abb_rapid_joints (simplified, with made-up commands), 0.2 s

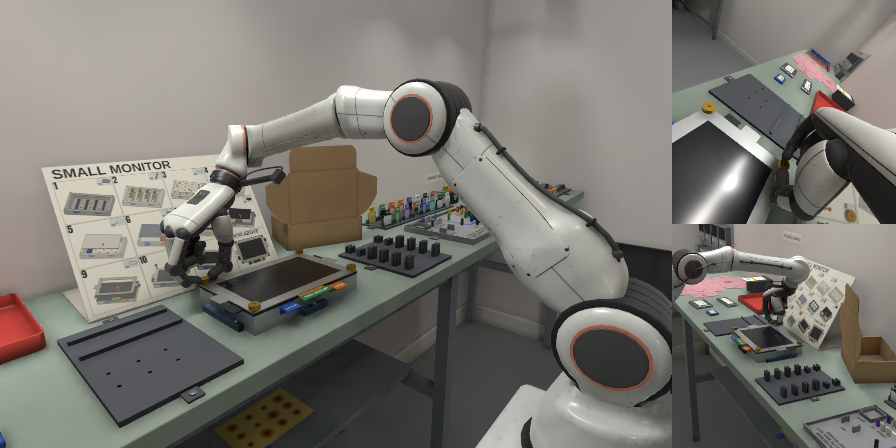R joints -4 39 63 10 98 -128, 685 189 41, -2 4 -100, -8 100 4, 4, tips 24 47 154, 25 84 157, 9 61 96, -14 58 86, -30 57 77. Torso joints 355. Base. Camera 11 531 339, 66 -71 -25, -73 -68 -2
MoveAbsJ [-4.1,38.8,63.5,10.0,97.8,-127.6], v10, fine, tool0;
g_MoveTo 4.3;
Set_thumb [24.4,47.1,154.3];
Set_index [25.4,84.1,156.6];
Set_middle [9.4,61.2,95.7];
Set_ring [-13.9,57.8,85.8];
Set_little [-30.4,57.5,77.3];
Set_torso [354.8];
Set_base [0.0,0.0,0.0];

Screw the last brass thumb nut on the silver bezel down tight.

MoveAbsJ [-3.8,28.9,79.1,20.8,75.8,-109.0], v400, fine, tool0;
g_MoveTo 0.4;
Set_thumb [25.5,52.1,152.3];
Set_index [26.3,80.2,154.7];
Set_middle [9.4,62.2,92.6];
Set_ring [-13.9,58.8,81.8];
Set_little [-30.4,58.5,74.3];
Set_base [0.1,-0.1,0.0];
